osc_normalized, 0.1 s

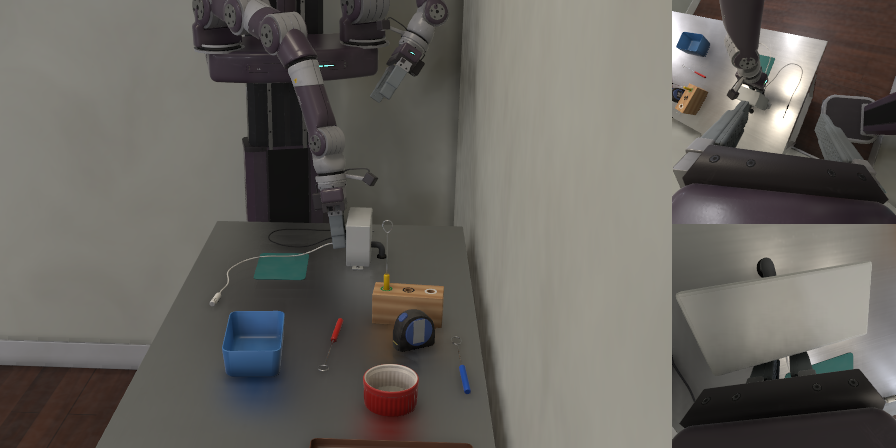R 571 31 34, 27 8 -96, 94 -24 25, 18. L 373 167 316, 25 -59 -77, -95 0 -31, 94. Base. Camera 2435 -302 817, -92 16 -36, 17 98 0

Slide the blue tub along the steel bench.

[-0.010, -0.010, 0.046, 0.000, 0.000, 0.000, 0.61, 0.000, 0.000, 0.000, 0.000, 0.000, 0.000, -1.00, 0.000, 0.000, 0.000]
